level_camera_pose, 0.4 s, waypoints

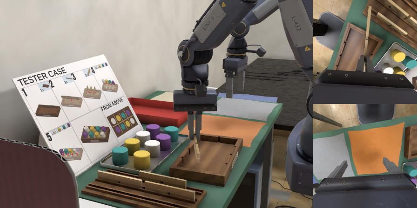R 274 344 1310, 0 100 0, -50 0 -87, 110. L 96 372 954, 0 100 0, -100 0 2, 5. Base. Camera 472, -1 28 96, 100 2 0
R569586578500600500450500413110 L524593489500600500400500502005 B500500500

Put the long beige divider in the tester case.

L535595501500600500406500535000
